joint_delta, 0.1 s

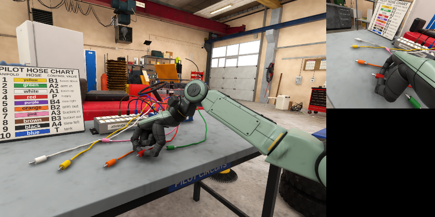R joints -4 -4 118 21 -77 6, 524 143 858, -5 38 -92, 99 13 0, 1, tips 22 41 127, 25 68 129, 8 54 76, -13 52 67. Torso joints 650. Camera 133 435 1100, 71 -68 -18, -69 -73 4

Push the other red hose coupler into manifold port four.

R481538517442455496499t502509496i501491496m500500499r500500500
